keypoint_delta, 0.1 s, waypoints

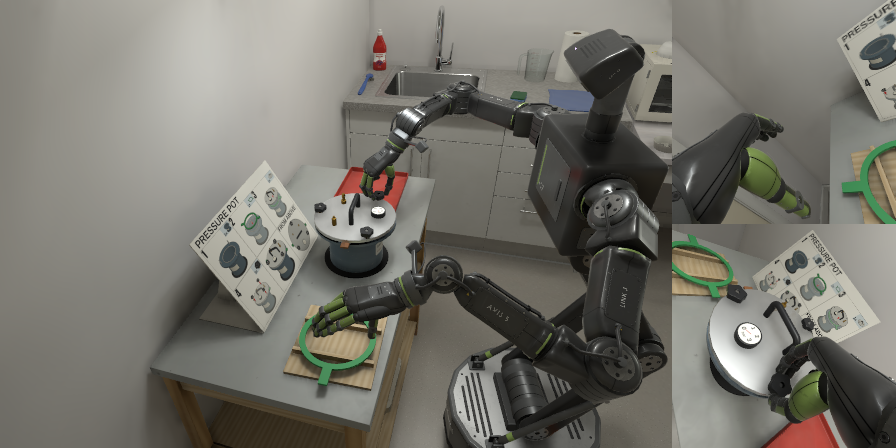R 92 729 1152, 1 100 0, -93 1 -37, 29, tips 17 25 124, 24 68 125, 6 70 125, -10 40 60, -21 40 54. L -17 688 602, -44 90 -5, 89 44 9, 96, tips 15 12 123, 21 -106 124, 4 -106 125, -13 -107 122, -28 -104 102. Base. Camera 910, -3 59 81, 100 5 0

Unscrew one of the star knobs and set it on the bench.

R500496500483501498517501499t498514496i499494498m500493498r500501497l500500498 L501500500499500500499499500 B500500500
